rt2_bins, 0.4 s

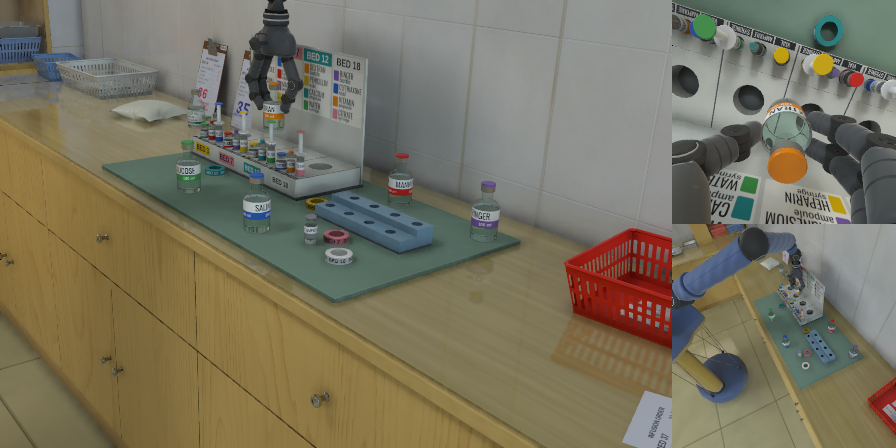R 635 -723 172, 0 1 -100, 48 88 1, 41, tips 0 -32 176, 15 32 178, -15 32 178. Base. Camera -1156 -1158 544, 93 14 -34, 17 -99 4

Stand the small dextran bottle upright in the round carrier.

0 104 93 103 128 128 110 210 128 128 128 128 128 128 128 128 128 128 128 128
